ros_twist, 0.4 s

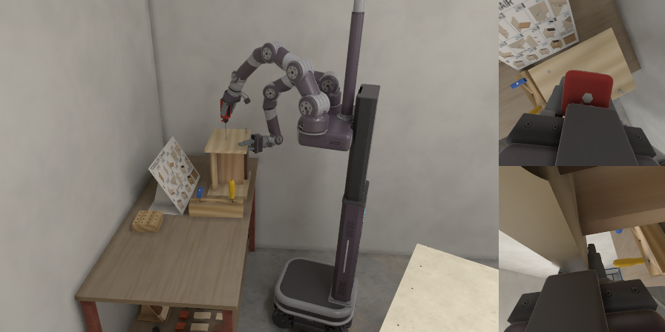R 472 -6 1047, 65 76 0, 0 0 -100, 22. L 568 -49 1218, 39 -14 -91, -37 -93 -2, 46. Base. Camera -223 1785 1908, 30 -84 -45, -94 -34 0

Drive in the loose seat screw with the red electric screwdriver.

right_twist: {linear: {x: 0.000, y: 0.000, z: 0.000}, angular: {x: 0.00, y: 0.00, z: 0.00}}
right_gripper: {position: 0.000}
left_twist: {linear: {x: -0.001, y: 0.001, z: -0.003}, angular: {x: 0.00, y: 0.00, z: 0.00}}
left_gripper: {position: 0.036}
cmd_vel: {linear: {x: 0.000, y: 0.000}, angular: {z: 0.000}}
